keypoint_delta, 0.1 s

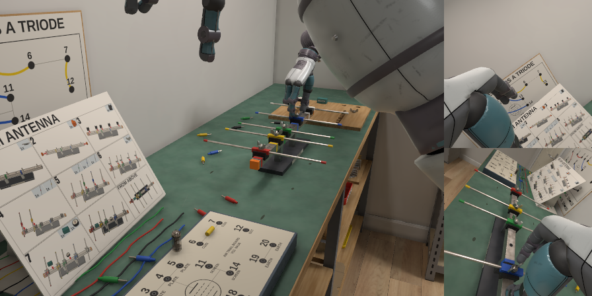R 252 367 1284, 0 100 0, -68 0 -73, 26, tips 21 26 153, 22 90 155, 9 54 93. L -72 46 607, -34 91 25, 73 42 -55, 119, tips 21 14 152, 30 -130 154, 6 -130 154. Base. Camera 498, 0 37 93, 100 0 0

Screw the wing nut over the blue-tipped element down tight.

R500499500502500504496500498t500499500i500500500m500500499 L501500500499499500499499500t500500500 B500500500
